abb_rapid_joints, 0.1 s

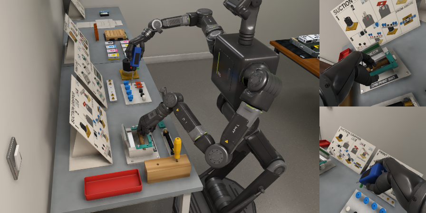R joints 70 103 -72 110 119 -35 -13, 405 -432 282, 22 32 -92, 94 17 28, 36, tips 15 20 124, 24 71 125, 6 71 125, -10 43 56, -22 42 51. L joints 31 13 -52 114 6 -93 62, 423 -9 95, 1 -18 -98, -100 -5 -1, 26, tips 15 -26 125, 24 -67 125, 6 -67 125, -10 -40 66, -22 -39 60. Torso joints 342. Base. Camera 643 1067 964, -21 -81 -55, -97 24 2
T_ROB_R: MoveAbsJ [70.1,102.6,-72.0,110.4,118.7,-34.8,-12.5], vmax, fine, tool0;
T_ROB_R: g_MoveTo 35.6;
T_ROB_R: Set_thumb [15.4,20.3,124.2];
T_ROB_R: Set_index [24.1,70.8,125.4];
T_ROB_R: Set_middle [6.2,71.0,125.0];
T_ROB_R: Set_ring [-10.1,43.4,55.7];
T_ROB_R: Set_little [-21.9,41.7,51.0];
T_ROB_L: MoveAbsJ [31.3,12.8,-51.9,113.5,6.1,-93.2,62.4], vmax, fine, tool0;
T_ROB_L: g_MoveTo 26.3;
T_ROB_L: Set_thumb [15.3,-26.1,124.8];
T_ROB_L: Set_index [23.6,-67.4,125.4];
T_ROB_L: Set_middle [6.0,-67.3,125.3];
T_ROB_L: Set_ring [-9.8,-40.3,65.8];
T_ROB_L: Set_little [-21.5,-39.0,59.5];
Set_torso [341.8];
Set_base [0.0,0.0,0.0];

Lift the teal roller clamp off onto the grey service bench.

T_ROB_R: MoveAbsJ [70.1,102.7,-71.9,110.4,118.8,-34.9,-12.5], vmax, fine, tool0;
T_ROB_R: g_MoveTo 20.7;
T_ROB_R: Set_thumb [19.3,59.5,110.1];
T_ROB_R: Set_index [21.6,50.1,119.2];
T_ROB_R: Set_middle [5.5,52.3,117.9];
T_ROB_R: Set_ring [-10.4,42.8,55.8];
T_ROB_R: Set_little [-21.3,41.3,51.5];
T_ROB_L: MoveAbsJ [30.6,12.9,-52.1,112.9,5.8,-92.1,62.6], vmax, fine, tool0;
T_ROB_L: g_MoveTo 24.7;
T_ROB_L: Set_thumb [15.3,-28.5,124.8];
T_ROB_L: Set_index [23.6,-66.0,125.4];
T_ROB_L: Set_middle [6.0,-65.8,125.2];
T_ROB_L: Set_little [-20.5,-38.8,59.2];
Set_base [0.0,-0.1,0.0];
